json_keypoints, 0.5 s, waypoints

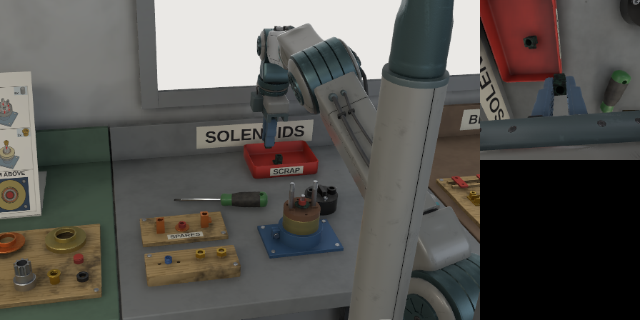R 726 164 110, 9 2 -100, -99 -14 -10, 15. Base. Camera -546 326 730, 88 -7 -47, -6 -100 3
{"arm": {"points": [714.8, 161.6, 229.5, 743.5, 166.9, 111.8, 708.6, 162.0, 108.4]}, "base": [0.0, 0.0, 0.000]}

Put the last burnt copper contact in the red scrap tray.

{"arm": {"points": [764.1, 165.6, 193.6, 789.3, 170.3, 75.9, 769.3, 167.5, 73.3]}, "base": [0.1, 0.0, 0.000]}
